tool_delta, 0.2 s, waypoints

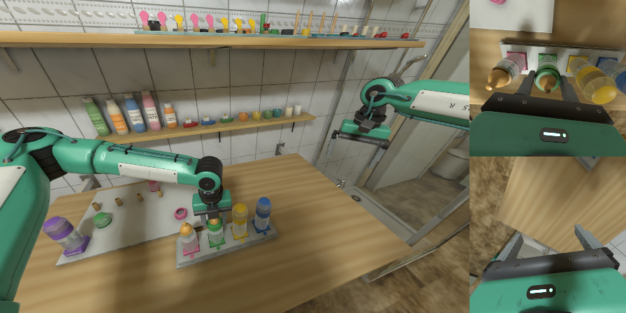R 376 292 427, 0 100 0, -87 0 49, 110. L -68 469 316, 0 100 0, 98 0 18, 52. Base. Camera 1459, 0 55 83, 100 0 0

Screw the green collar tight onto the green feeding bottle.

R500500500500500500500 L499500501501500595490 B501500500
